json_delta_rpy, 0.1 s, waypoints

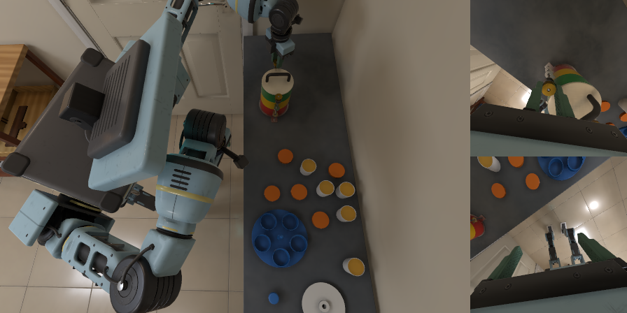R 360 57 294, 0 0 -100, 0 -100 0, 110. L 384 540 182, 0 0 -100, 77 -63 0, 24. Base. Camera 523 -122 943, -18 30 -94, 93 37 -6

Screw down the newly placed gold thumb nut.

{"right": {"position": {"x": 0.6, "y": -0.1, "z": -0.2}}, "left": {"position": {"x": 1.4, "y": 0.1, "z": -0.9}, "rotation": {"roll": 0.0, "pitch": 0.0, "yaw": -27.5}, "grip": 0.00}}
